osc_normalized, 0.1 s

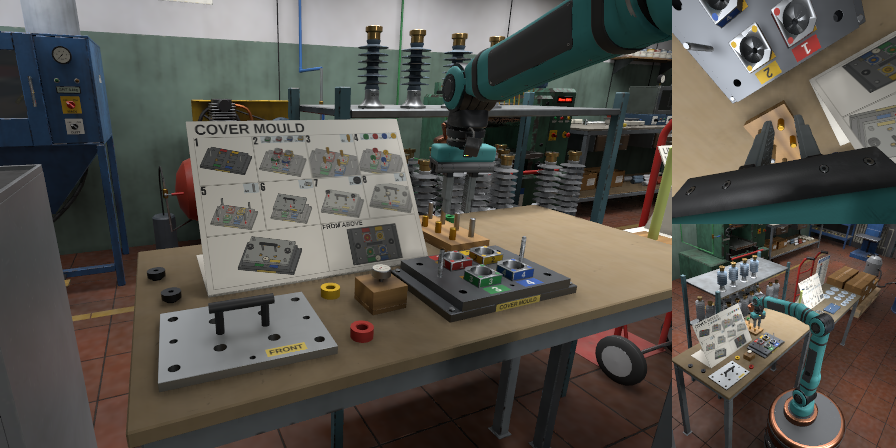R 561 -253 104, 5 -3 -100, 54 84 0, 29. Base. Camera 81 434 315, 75 -60 -30, -62 -78 1

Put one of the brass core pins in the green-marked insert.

[0.029, -0.037, -0.050, 0.015, 0.010, -0.025, 0.47, 0.000, 0.000, 0.000]
